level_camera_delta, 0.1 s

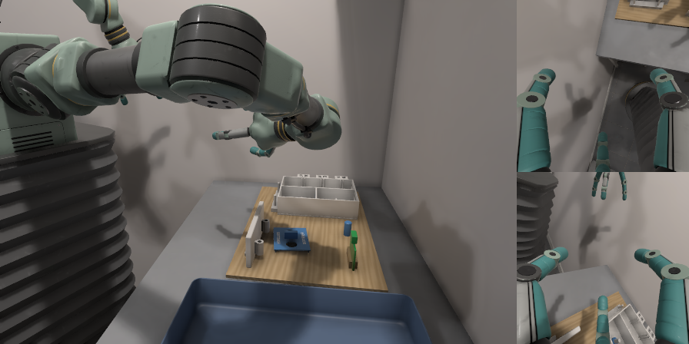R -41 165 771, -62 21 76, 77 -3 63, 106, tips 0 -64 147, 52 30 147, -52 30 147. L -321 94 1009, 33 90 28, 57 5 -82, 142, tips 0 82 147, 71 -41 147, -71 -41 147. Base. Camera 433, 0 33 94, 100 1 0

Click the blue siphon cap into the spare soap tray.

R529519496494488482481t500508500i490494500m510494500 L500500500500500500500 B500500500
